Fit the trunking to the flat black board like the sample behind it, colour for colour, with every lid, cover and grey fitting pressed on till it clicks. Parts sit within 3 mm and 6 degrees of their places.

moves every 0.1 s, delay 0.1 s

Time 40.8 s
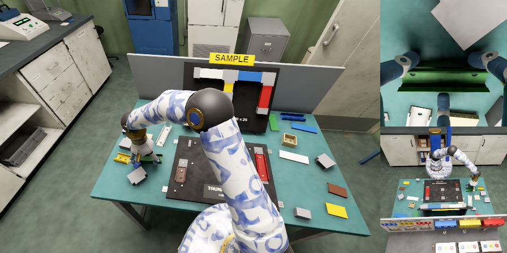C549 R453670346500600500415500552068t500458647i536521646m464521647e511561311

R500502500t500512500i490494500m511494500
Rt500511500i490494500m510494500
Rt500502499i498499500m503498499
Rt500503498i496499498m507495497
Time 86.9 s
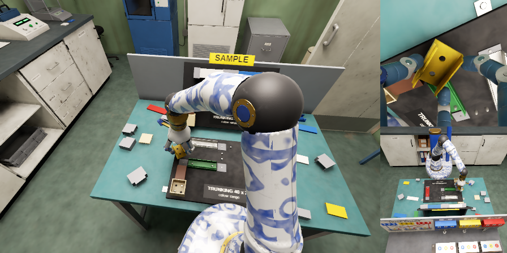C549 R494655350500600500591500542050t500464647i528516646m474516646e530543296

R561500500500522499500
R561500500500521499500
R557501499499519499500
R550504499499518499500
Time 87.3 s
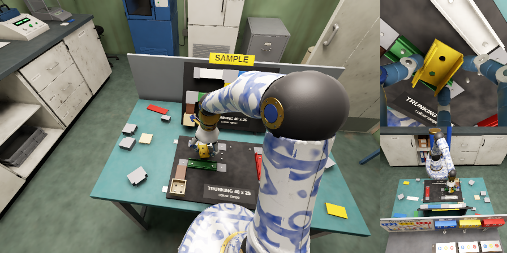C549 R521655350500600500599500510050t500464647i528516646m474516646e538540290

R538510500500514499500
R527516500500509499500
R514519500500505499500
R504516500
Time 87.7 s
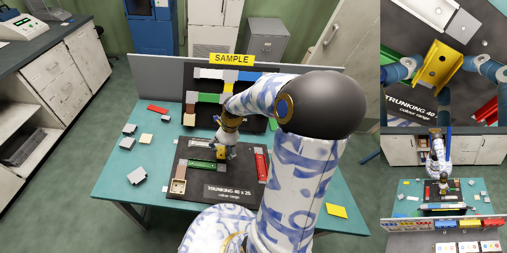C549 R538659350501600499599499489050t500464647i528516646m474516646e543540292

R500509500
hold
hold
hold
